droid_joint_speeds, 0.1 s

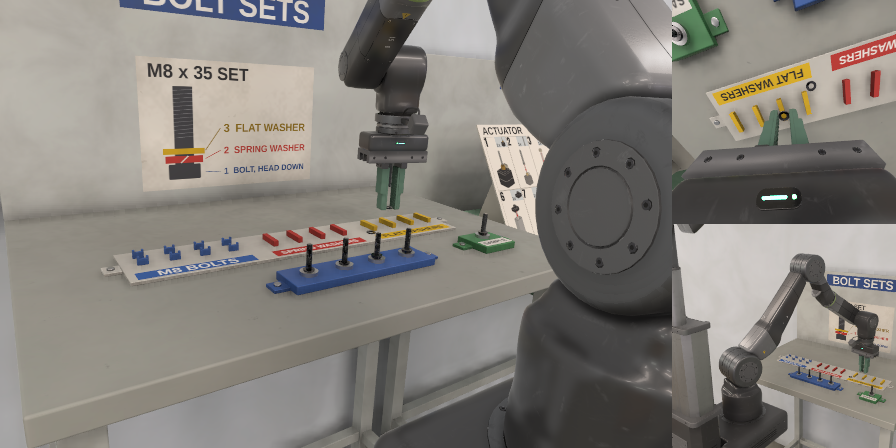R joints 17 50 73 0 57 -5, 592 -230 908, 0 0 -100, 20 98 0, 15. Torso joints 476. Base. Camera -58 319 1116, 79 -54 -29, -55 -84 6

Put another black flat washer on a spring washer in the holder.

[-0.22, -0.40, 0.53, 0.01, -0.13, 0.48, 1.00, -0.001, 0.000, 0.000, 0.00]
